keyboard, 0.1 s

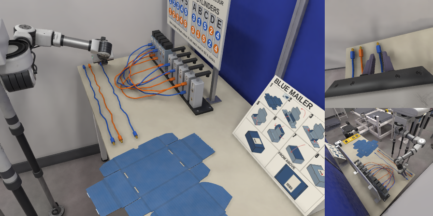R -350 804 1410, -28 70 65, 92 1 39, 22. Base. Camera 847, 0 63 78, 100 0 0

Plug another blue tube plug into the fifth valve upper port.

> a3 f4 w8
